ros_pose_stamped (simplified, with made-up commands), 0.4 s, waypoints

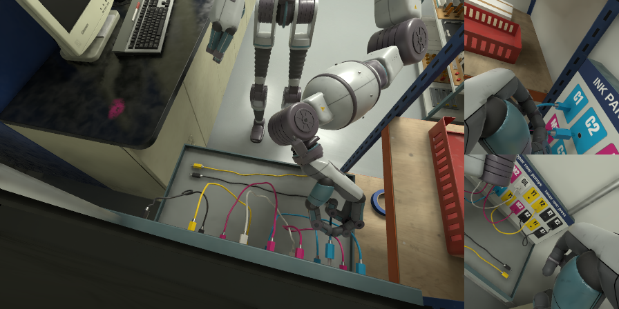R 517 -169 1137, 4 -31 -95, 99 -9 7, 16, tips 24 33 133, 25 84 136, 9 55 93. L 912 131 1005, 82 -5 -57, 0 -100 8, 0, tips 26 -48 134, 28 -65 136, 9 -56 79. Base. Camera 1015 -30 1539, -45 -14 -88, -15 99 -7
right_pose: {position: {x: 0.5174, y: -0.1695, z: 1.1370}, orientation: {x: 0.733, y: 0.661, z: -0.091, w: 0.131}}
right_gripper: {position: 0.0163}
right_thumb: {thumb_x: 0.0245, thumb_y: 0.0325, thumb_z: 0.1332}
right_index: {index_x: 0.0254, index_y: 0.0838, index_z: 0.1356}
right_middle: {middle_x: 0.0089, middle_y: 0.0545, middle_z: 0.0928}
left_pose: {position: {x: 0.9120, y: 0.1308, z: 1.0049}, orientation: {x: 0.886, y: 0.019, z: 0.461, w: 0.035}}
left_gripper: {position: 0.0000}
left_thumb: {thumb_x: 0.0259, thumb_y: -0.0484, thumb_z: 0.1340}
left_index: {index_x: 0.0278, index_y: -0.0647, index_z: 0.1361}
left_middle: {middle_x: 0.0089, middle_y: -0.0562, middle_z: 0.0786}
base: {forward: 0.0000, left: 0.0000, turn_left: 0.000}

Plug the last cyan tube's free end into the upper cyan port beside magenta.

right_pose: {position: {x: 0.5174, y: -0.1692, z: 1.1369}, orientation: {x: 0.733, y: 0.661, z: -0.091, w: 0.131}}
right_gripper: {position: 0.0164}
right_thumb: {thumb_x: 0.0246, thumb_y: 0.0324, thumb_z: 0.1332}
right_index: {index_x: 0.0250, index_y: 0.0845, index_z: 0.1351}
left_pose: {position: {x: 0.9212, y: 0.1297, z: 1.0045}, orientation: {x: 0.880, y: 0.009, z: 0.474, w: 0.043}}
left_thumb: {thumb_x: 0.0290, thumb_y: -0.0750, thumb_z: 0.1157}
left_index: {index_x: 0.0338, index_y: -0.0397, index_z: 0.1168}
left_middle: {middle_x: 0.0089, middle_y: -0.0562, middle_z: 0.0785}
base: {forward: 0.0001, left: 0.0000, turn_left: 0.000}
